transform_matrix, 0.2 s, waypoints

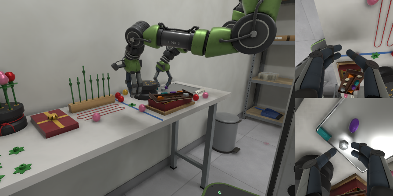R 586 -226 48, -4 -2 -100, -80 -60 4, 36, tips 0 -27 145, 12 26 147, -12 26 147. L 492 235 122, -4 2 -100, 88 -48 -4, 11, tips 0 15 145, 12 -13 146, -12 -14 147. Base. Camera 63 819 334, 50 -81 -31, -85 -52 -1
right matrix: 0.604 -0.796 -0.035 0.586 -0.797 -0.604 -0.023 -0.226 -0.003 0.042 -0.999 0.048; gripper: 0.036; thumb: 0.000 -0.027 0.145; index: 0.012 0.026 0.147; middle: -0.012 0.026 0.147
left matrix: 0.481 0.876 -0.037 0.492 0.877 -0.481 0.018 0.235 -0.002 -0.041 -0.999 0.122; gripper: 0.011; thumb: 0.000 0.015 0.145; index: 0.012 -0.013 0.146; middle: -0.012 -0.014 0.147
base: 0.000 0.000 0.000

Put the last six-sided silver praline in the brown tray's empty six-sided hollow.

right matrix: 0.605 -0.796 -0.036 0.586 -0.796 -0.604 -0.021 -0.226 -0.005 0.041 -0.999 0.028; gripper: 0.023; thumb: 0.000 -0.019 0.144; index: 0.012 0.019 0.146; middle: -0.012 0.018 0.146
left matrix: 0.481 0.876 -0.037 0.492 0.877 -0.481 0.018 0.236 -0.002 -0.041 -0.999 0.122; thumb: 0.000 0.014 0.145
base: 0.000 0.001 0.000
